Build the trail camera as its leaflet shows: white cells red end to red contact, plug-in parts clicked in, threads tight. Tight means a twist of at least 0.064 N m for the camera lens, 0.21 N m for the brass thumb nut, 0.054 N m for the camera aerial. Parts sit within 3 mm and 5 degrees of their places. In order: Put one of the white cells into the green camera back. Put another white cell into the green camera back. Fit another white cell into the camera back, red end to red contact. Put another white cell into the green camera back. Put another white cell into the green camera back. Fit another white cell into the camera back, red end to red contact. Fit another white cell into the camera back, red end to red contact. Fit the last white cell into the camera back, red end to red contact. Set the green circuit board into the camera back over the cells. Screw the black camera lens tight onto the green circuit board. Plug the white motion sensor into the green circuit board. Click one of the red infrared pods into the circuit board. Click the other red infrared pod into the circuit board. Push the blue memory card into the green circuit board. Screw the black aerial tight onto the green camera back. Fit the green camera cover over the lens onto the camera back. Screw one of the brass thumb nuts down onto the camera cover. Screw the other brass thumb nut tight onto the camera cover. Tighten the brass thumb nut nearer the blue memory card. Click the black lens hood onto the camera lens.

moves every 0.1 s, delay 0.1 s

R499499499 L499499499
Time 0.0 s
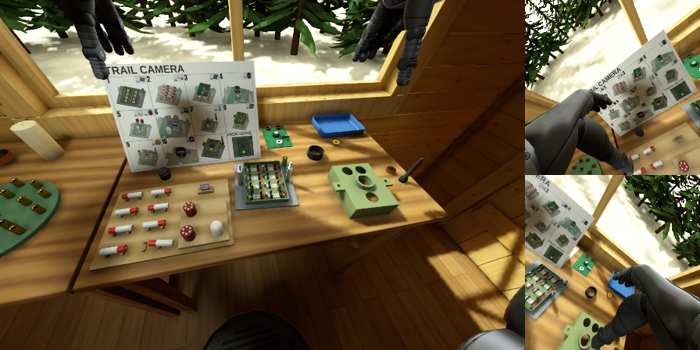C548 R551527339500600500479500598096t515488623i521606624m504606625r487607622l472604602e614522283 L444526333500600500521500402096t515512623i521394624m504394625r487393622l472396602e395514263

hold
R496500498500500502500
R492501497498500505500 L500499498
R487503497497500509500
R481504496496500512500
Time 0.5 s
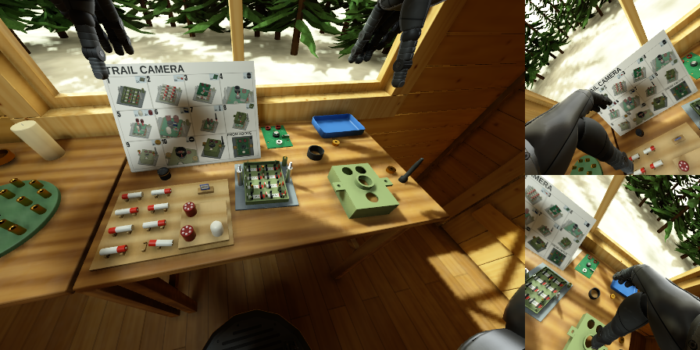C548 R549528338495600498479501598096t515488623i521606624m504606625r487607622l472604602e614523284 L444526333500600500521500402096t515512623i521394624m504394625r487393622l472396602e395514263

R476505494494500515500
R472505492491501519500
R469504490488501523500e503508501
R465501487485502526500e504508500
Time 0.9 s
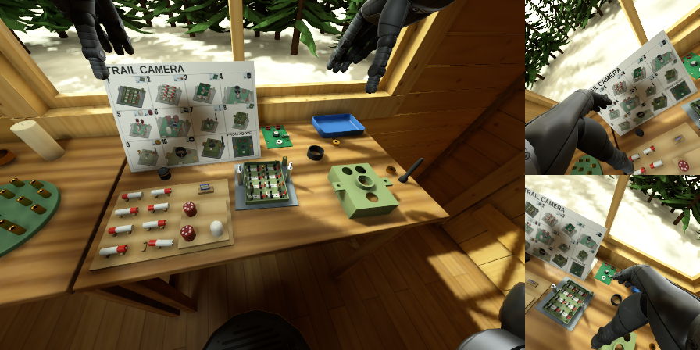C548 R538530336471595488479506598096t515488623i521606624m504606625r487607622l472604602e615526285 L444526333500600500521500402096t515512623i521394624m504394625r487393622l472396602e395514263

R464497485482504528500
R463493484478505531500
R464489483473507534500
R467482484468508535500
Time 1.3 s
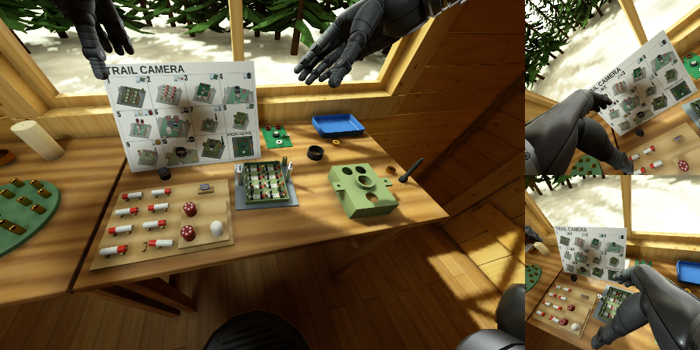C548 R521528329433567467478525594096t515488623i521606624m504606625r487607622l472604602e616530286 L444526333500600500521500402096t515512623i521394624m504394625r487393622l472396602e395514263

R472476487463509536500
R478471492458509537500
R486467500453510537500
R494465509447510538500
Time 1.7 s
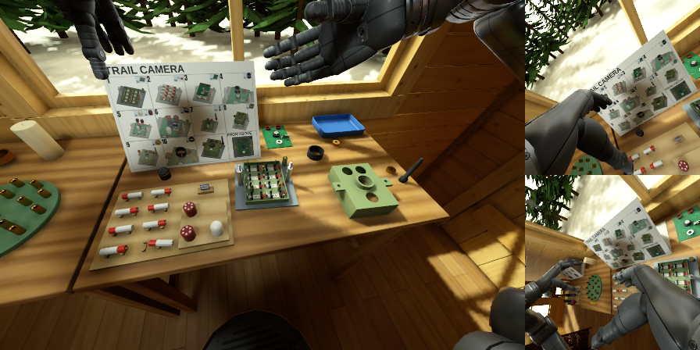C548 R509515325409501458467559573096t515488623i521606624m504606625r487607622l472604602e618537287 L444526333500600500521500402096t515512623i521394624m504394625r487393622l472396602e395514263

R503467518443510538500
R512472528440509538500
R519477537439508538500
R525486545439507538500
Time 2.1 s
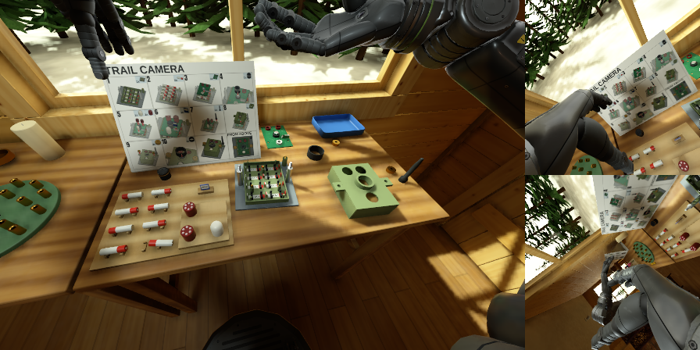C548 R512499336427432503434572520096t515488623i521606624m504606625r487607622l472604602e620544286 L444526333500600500521500402096t515512623i521394624m504394625r487393622l472396602e395514263

R529495549441507538500
R532505550444508538500
R534514548446509537500
R533522544450510534500
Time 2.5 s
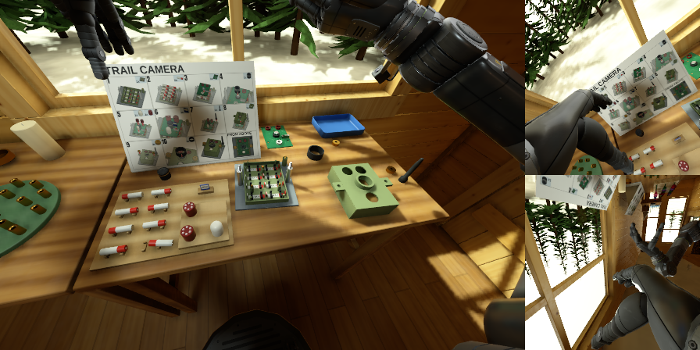C548 R527499360472435571404524484096t515488623i521606624m504606625r487607622l472604602e621550285 L444526333500600500521500402096t515512623i521394624m504394625r487393622l472396602e395514263

R532529539452511531500e496510505
R528535531455511527500e495513507
R525541523456511524500e495513507
R524545516457511520500e494511507
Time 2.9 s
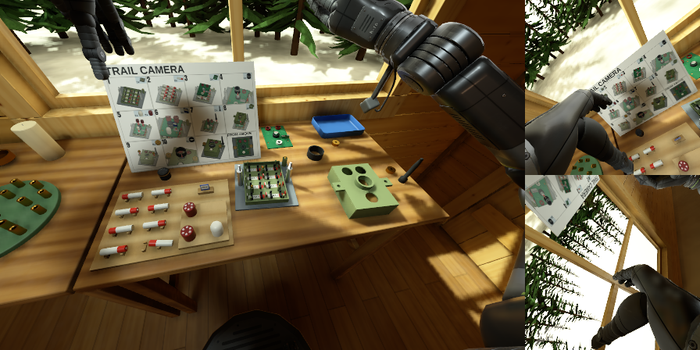C548 R541515377504493600404473502096t515488623i521606624m504606625r487607622l472604602e621555287 L444526333500600500521500402096t515512623i521394624m504394625r487393622l472396602e395514263

R523545508460510515500e495511506
R522547500461508511500e495512505
R521547493462507508500e496512504
R521543487465505505500e497510502
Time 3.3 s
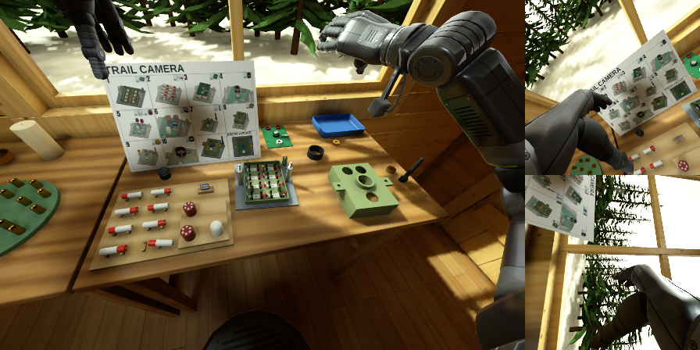C548 R552538379512552585414463535096t515488623i521606624m504606625r487607622l472604602e619560289 L444526333500600500521500402096t515512623i521394624m504394625r487393622l472396602e395515263

R520540481467502503500e498511501
R520534477469499502500e498510501
R520529474471497501500e498509501
R520524473474495500500e499508500
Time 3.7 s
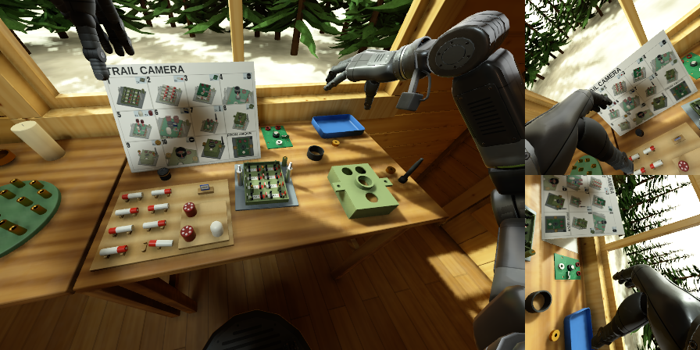C548 R561556370510585551416480550096t515488623i521606624m504606625r487607622l472604602e618565289 L444527333500600500521500402096t515512623i521394624m504394625r487393622l472396602e395514263

R518518473478494500500e499507500
R517514473480493500500e499506500
R515511473482492501500e499506500
R514508476485492501500e500505499
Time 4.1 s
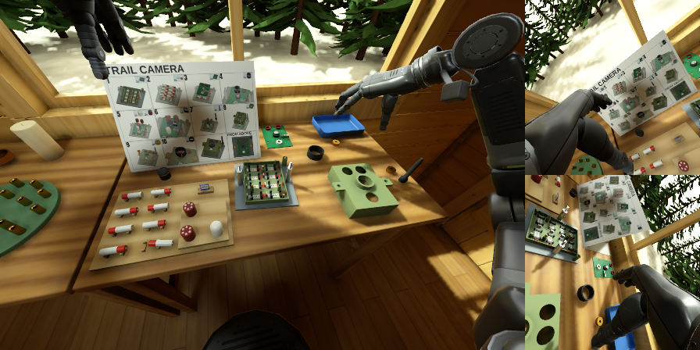C548 R568565357505597522411494545096t515488623i521606624m504606625r487607622l472604602e618568288 L444526333500600500521500402096t515512623i521394624m504394625r487393622l472396602e395514263

R513505478488492501500e500505499
R511502481490492501500e499504500
R508502484491493501500e499503500
R506501487494495501500e499502500
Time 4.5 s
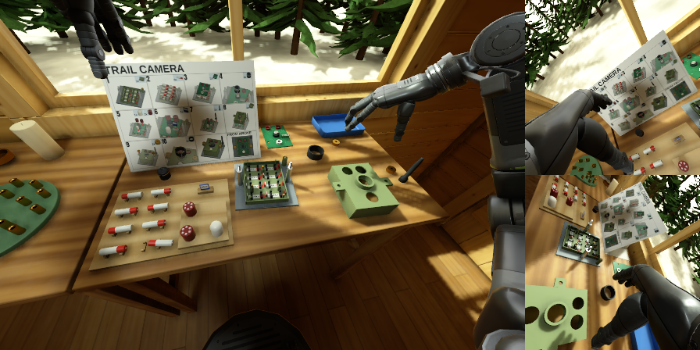C548 R573567348501600506406499535096t515488623i521606624m504606625r487607622l472604602e618570287 L444526333500600500521500402096t515512623i521394624m504394625r487393622l472396602e395514263

R505500491496497501500
R503499494497498500500
R501499497
hold
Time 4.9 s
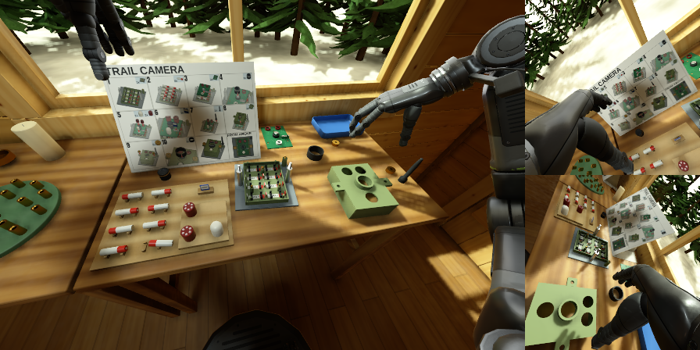C548 R575568345500600500405500530096t515488623i521606624m504606625r487607622l472604602e618571287 L444527333500600500521500402096t515512623i521394624m504394625r487393622l472396602e395514263

hold
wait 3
R498497498
hold
hold
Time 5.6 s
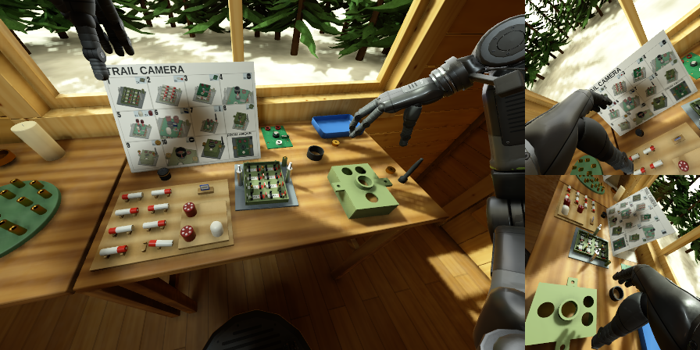C548 R575568345500600500405500530096t515488623i521606624m504606625r487607622l472604602e618571287 L444527333500600500521500402096t515512623i521394624m504394625r487393622l472396602e395514263

hold
R499497498 L499497498
R499491497501500500500e498496500 L499491497501500500500e502503506
R500483497e496488500 L500483496e504501509
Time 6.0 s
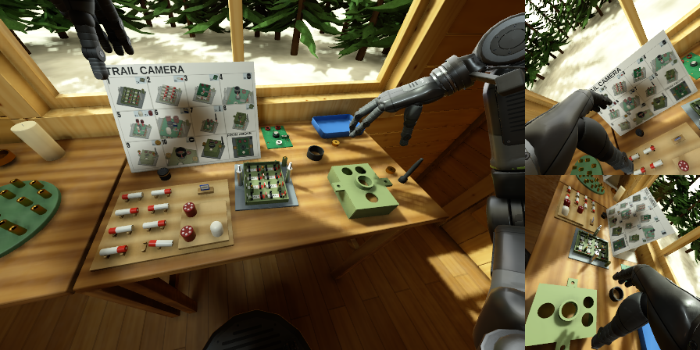C548 R575568344500600500405500530096t515488623i521606624m504606625r487607622l472604602e618571287 L444526333500600500521500402096t515512623i521394624m504394625r487393622l472396602e395514263

R500476498e495481499 L500477496e506495509
R500472498e494476500 L499472497e508490508
R499470498500500500500e494475501 L499471499e510487507
R499475499e495478500 L499476500e508487505
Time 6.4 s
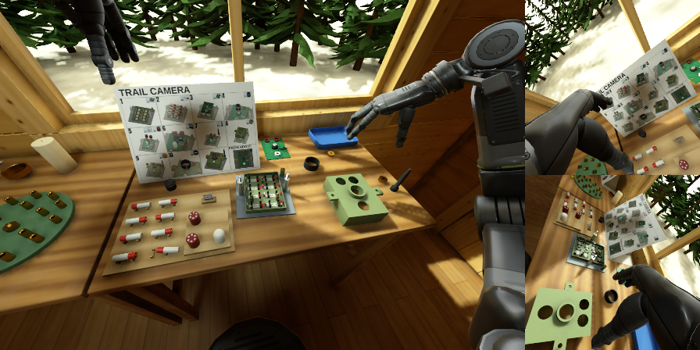C545 R574567350500600501405500530096t515488623i521606624m504606625r487607622l472604602e615573294 L442525338500600501521501402096t515512623i521394624m504394625r487393622l472396602e396523272

R499479500e496480499 L499480500e506488503
R499480500e496480498 L499481500e505488502
R499478499e496479498 L499479499e506487502
R499477499e496478499 L499478499e507486503
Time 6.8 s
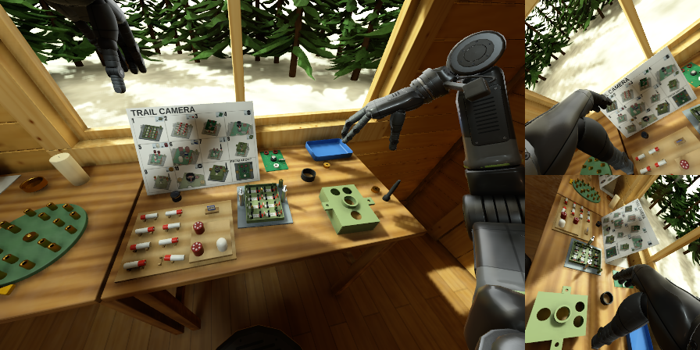C543 R573568355500600500405500530096t515488623i521606624m504606625r487607622l472604602e612574298 L441527343500600500521500402096t515512623i521394624m504394625r487393622l472396602e398528278

R499480499e497480499 L499481500e507488504
R499483500e497482499 L498484500e507492505
R499487500e497485498 L499488500e506495506
R499494500500500500500e498492498 L499494500e505501506
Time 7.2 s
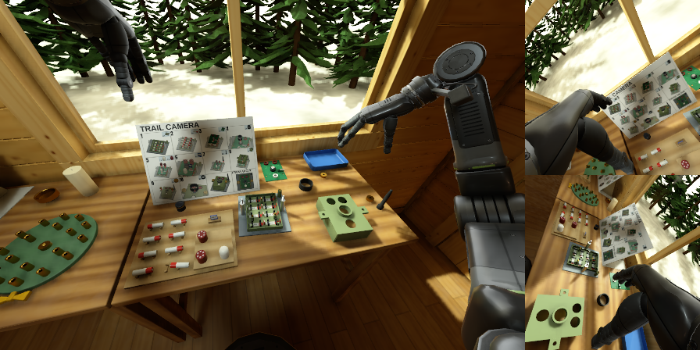C541 R572570360500600500405500530096t515488623i521606624m504606625r487607622l472604602e610575302 L440529348500600500521500402096t515512623i521394624m504394625r487393622l472396602e400532284

Le503503504
L499501499499500500500
R499497498500500500500
hold
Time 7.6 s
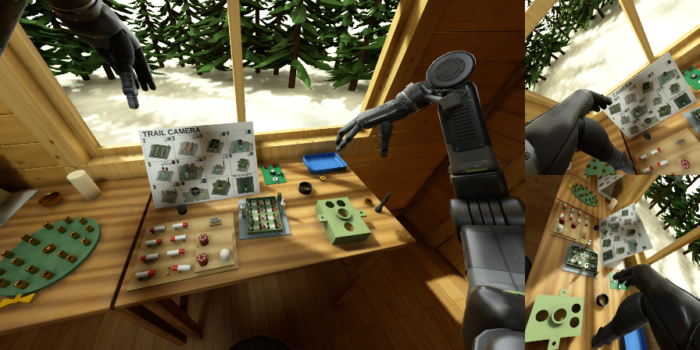C541 R571572361500600500405500530096t515488623i521606624m504606625r487607622l472604602e609576302 L440531349500600499521499402096t515512623i521394624m504394625r487393622l472396602e401535286

hold
B507495499
B519486497
B531477494
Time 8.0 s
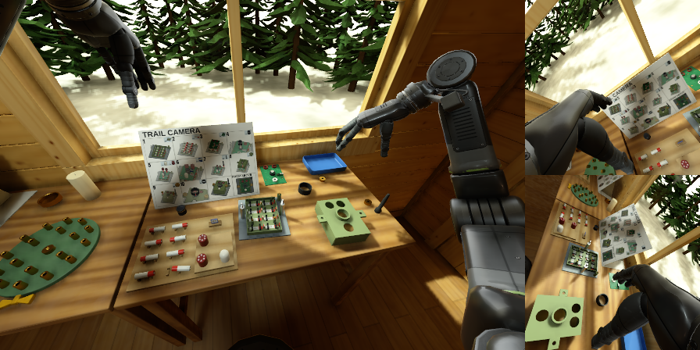C541 R572571361500600501405500530096t515488623i521606624m504606625r487607622l472604602e609576303 L440530349500600500521500402096t515512623i521394624m504394625r487393622l472396602e401535287

B537473493
B537473493
B530479495
B516489497
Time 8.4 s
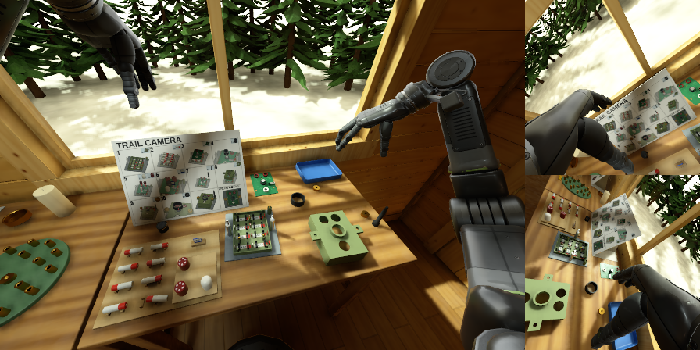C541 R571573360500600499405500530096t515488623i521606624m504606625r487607622l472604602e607575299 L440532349500600499521499402096t515512623i521394624m504394625r487393622l472396602e399535283

hold
hold
hold
hold
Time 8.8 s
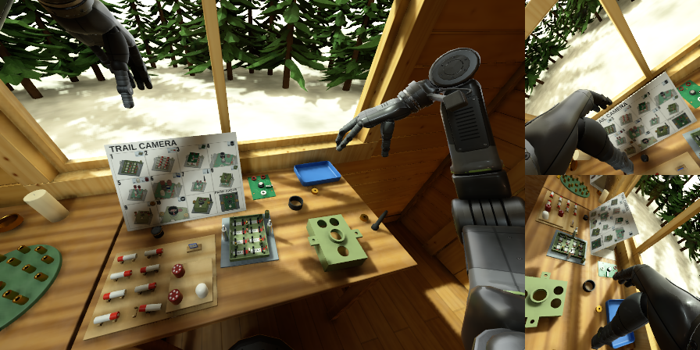C541 R571571360500600501405500530096t515488623i521606624m504606625r487607622l472604602e610576303 L439530348500600500521500402096t515512623i521394624m504394625r487393622l472396602e400535287

hold
hold
hold
hold
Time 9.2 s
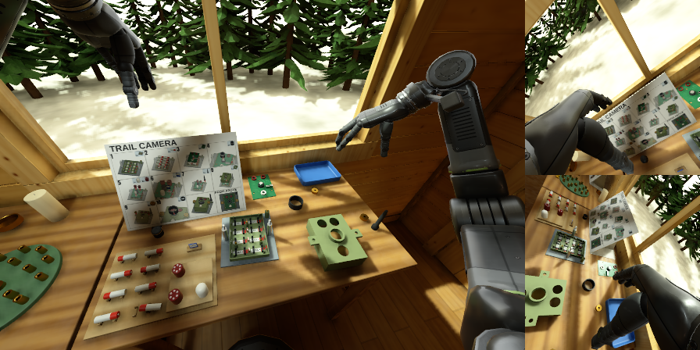C541 R571573361500600500405500530096t515488623i521606624m504606625r487607622l472604602e609576302 L440531349500600499521499402096t515512623i521394624m504394625r487393622l472396602e401535286

hold
hold
hold
Li499500500m500508500r500502501
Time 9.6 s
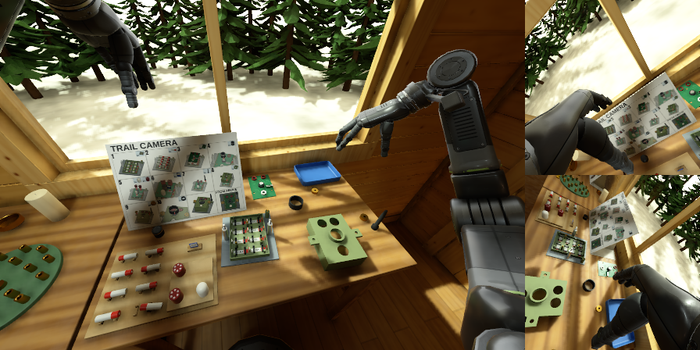C541 R571572361500600500405500530096t515488623i521606624m504606625r487607622l472604602e609576303 L440531349500600500521500402096t515512623i521394624m504394625r487393622l472396602e401535287

Li497500500m500530494r500525500l501510505
Li495500500m501552474r501555484l504540505
Lm502549454r502558458l507562483
Li497500500m502528459r502535448l506550456
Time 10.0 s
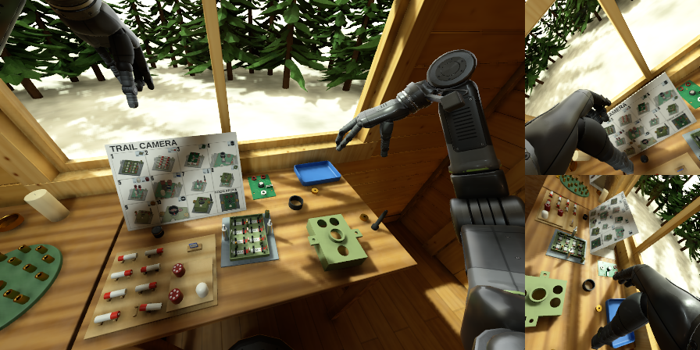C541 R571572361500600500405500530096t515488623i521606624m504606625r487607622l472604602e609576302 L440531349500600500521500402079t515512623i517395624m505440608r488438613l475426609e401535286

Lm501508477r501511464l503522457
Lr501501485l500501478
Ll500499494
L499500498500501500500t500497501i500507502l500499496
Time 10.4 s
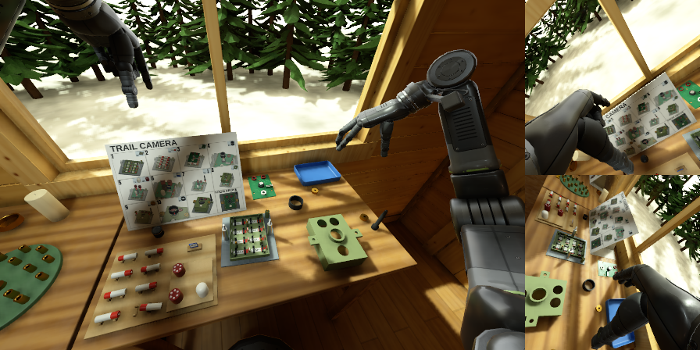C541 R571572361500600500405500530096t515488623i521606624m504606625r487607622l472604602e609576302 L440531349500600500521500402072t515512623i515395624m506456575r490460567l479462563e401535286

L497504494500503500500t500492501i500513501r500500499e492502495
L495510490500507500500t500489501i500515501e482504488
L492519484500514500500t500488500i500511499e471509480
L489527478500521500500t500488500i500511500e463513472
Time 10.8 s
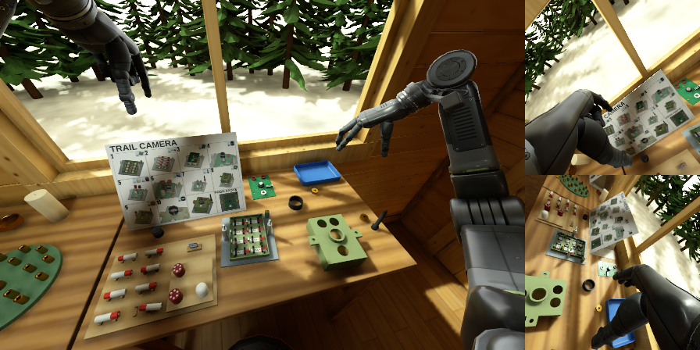C541 R571572361500600500405500530096t515488623i521606624m504606625r487607622l472604602e609576302 L439534346500600500514500401054t515502624i515410625m506456575r490460566l478461560e397536284

L485536471500529499500t500488500i500513500e457524465
L484542467500536499500t500487500i500513500e459536463
L484544466500539499500t500488500i500512500
L485543467499541500500t500490500i500512500
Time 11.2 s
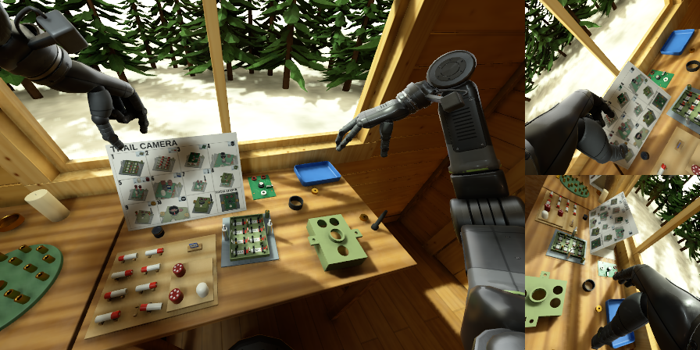C541 R571572361500600500405500530096t515488623i521606624m504606625r487607622l472604602e609576303 L433551335499600500469500405031t515487624i515425625m506456575r490460566l478461560e381546271

L485540469499541500500t500491500i500505500
L486539470500541499500t500491500i500505500
L486538470500541499500t500501500
L486538470500540500500t501488497i502516496m500500498r500500499l500500498
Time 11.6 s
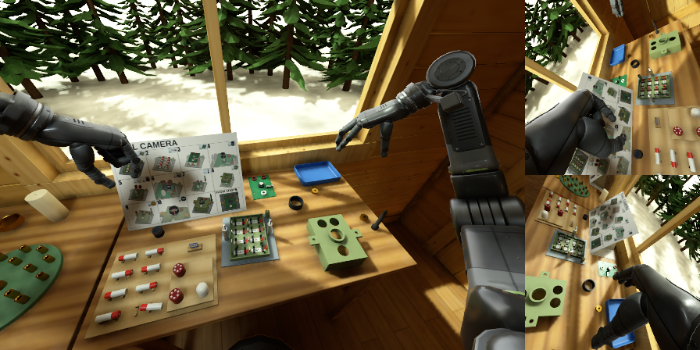C541 R571572361500600500405500530096t515488623i521606624m504606625r487607622l472604602e609576303 L427568322500600500421500438015t515475625i515434626m506456575r490460566l478461560e371561258

L486538471499540500500t500497500i500501500m500500499r499500500l501500500
L486537471499540500500t499497501r500500501
L487537471500541500500t500497500i500501500r500500501
L487537472500541500500t502482494i503517493m500500498r500500497l500500498e499513492
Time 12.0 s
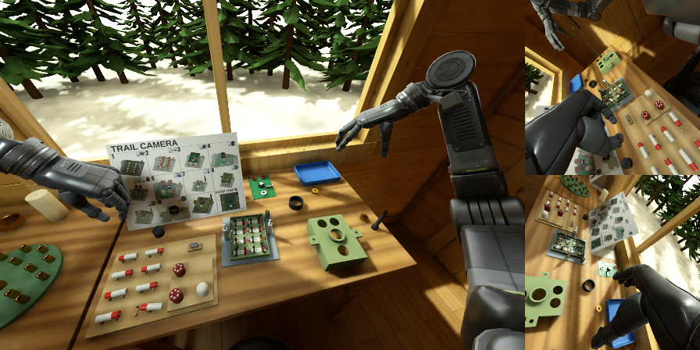C541 R571572361500600500405500530096t515488623i521606624m504606625r487607622l472604602e609576303 L421584310499600500400499493010t515472625i516438625m506456574r490460566l479461560e369570251

L486538471499540500500t500499500i499497500m500500501r500500499l499500500
L486539470499540500500t499505502r500500501l500500501e500510494
L486540470500541500500l500500501e497501491
L485542469500541500500r500500501e495494489
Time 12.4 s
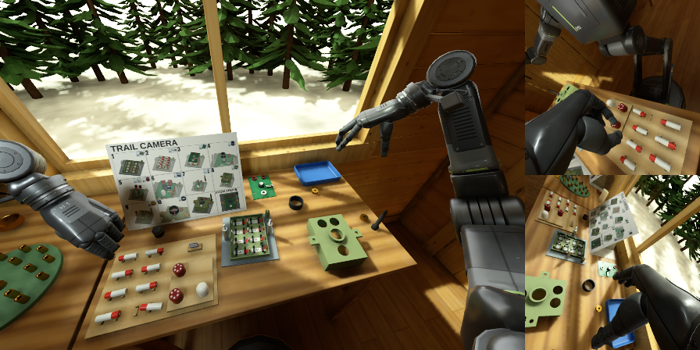C541 R571572361500600500405500530096t515488623i521606624m504606625r487607622l472604602e609576303 L416601298500600500413500550006t515468624i515438625m506456575r490460566l478461560e369575247

L485543468500540500500e496493491
L486544469500539500500t500501500e497495492
L487543473500534500500e498501492
L490538478500527500500e500507494
